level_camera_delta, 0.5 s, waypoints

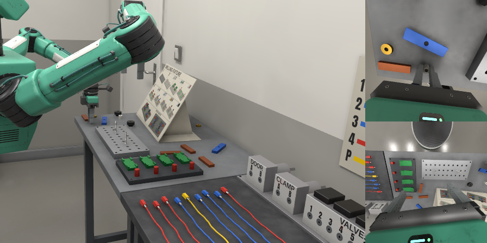R -166 238 1351, 0 100 0, -58 0 81, 110. L -393 531 1706, 0 100 0, 41 0 -91, 16. Base. Camera 549, 2 29 96, 100 -6 0

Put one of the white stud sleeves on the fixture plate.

R500500500500500500500 L503433497500500500491 B500500500
